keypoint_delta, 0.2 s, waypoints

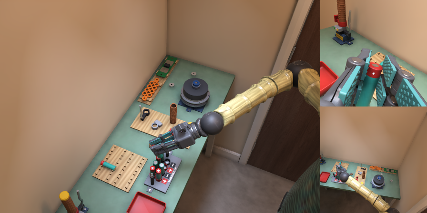R -19 1006 655, -90 39 -19, -15 14 98, 20. Base. Camera 1195, 0 76 65, 100 0 0

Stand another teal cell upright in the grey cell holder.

R516530510493475498492470480 B500500500
